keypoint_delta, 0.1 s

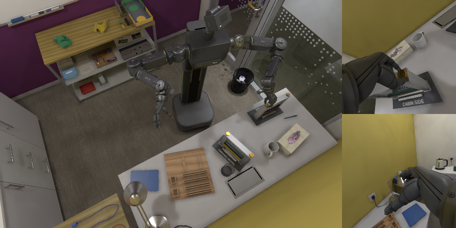R -49 995 430, 46 53 -72, -71 -27 -65, 81, tips 13 -10 103, 18 89 104, 3 90 105, -11 90 102, -24 88 86. L 689 1303 700, 0 100 1, -66 -1 75, 8, tips 12 -26 103, 13 -56 105, 6 -37 58, -8 -34 52, -17 -33 47. Base. Camera 2291, -2 90 43, 100 2 0

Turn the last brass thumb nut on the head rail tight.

R500500500 L500500500505499494495499507t507460475i509543471m500500498r500500498l500500498 B500500500
